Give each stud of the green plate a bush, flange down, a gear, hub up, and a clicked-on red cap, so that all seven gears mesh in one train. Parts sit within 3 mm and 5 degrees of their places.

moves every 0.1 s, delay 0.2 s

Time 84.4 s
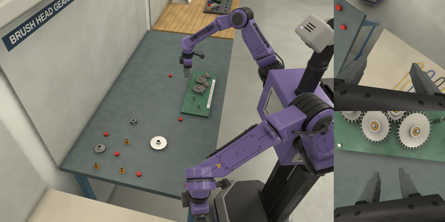C545 R525745577498600499505499400040e586642544 L522708339500600500514500401094e594622369

R457510538501500502500
R460516536
R469521530500500502500
R481524519
R491520510501500502500
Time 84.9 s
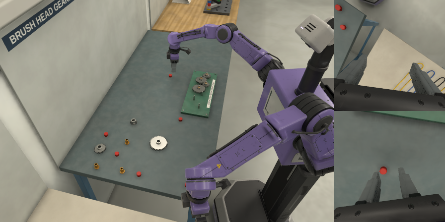C545 R506750594497600499505499400040e573666548 L522708339500600500514500401094e594622369

R496512503
hold
hold
hold
hold
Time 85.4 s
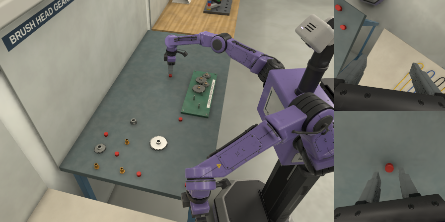C545 R504755596495600500505500400040e570674548 L522708339500600500514500401094e594622369

R500510500
R500519500
R499526500
R499525501
R499517500
R500508500
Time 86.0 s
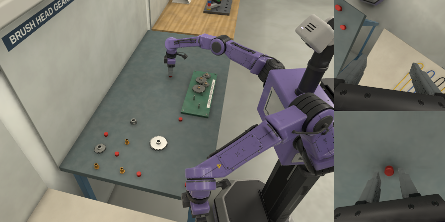C545 R504762596495600500505500400040e569681547 L522708339500600500514500401094e594622369

hold
R501499500500500500460
hold
R500500500
hold
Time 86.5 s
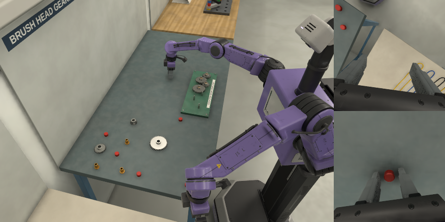C545 R504765596495600500505500400021e569682547 L522708339500600500514500401094e594622369

R500498500
R501490500
R503479500
R511466498500502500500
R522458496500503500500
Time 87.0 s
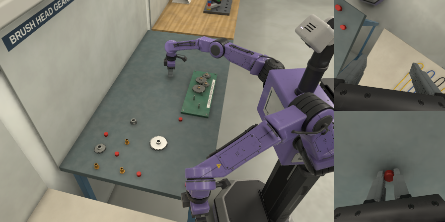C545 R504762597495600500505500400021e569679548 L522708339500600500514500401094e594622369

R536458495500505500500
R547464494499505500500
R556475493499506499500
R559483492499507499500
R561491492500508498500
